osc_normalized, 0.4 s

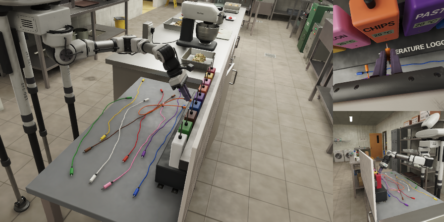R 839 84 168, 56 1 -83, 0 -100 -1, 10. Base. Camera 1002 -885 717, -22 81 -55, 95 31 9

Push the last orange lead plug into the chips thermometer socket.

[0.050, 0.003, -0.007, 0.000, 0.000, 0.000, 1.00, 0.000, 0.000, 0.000]
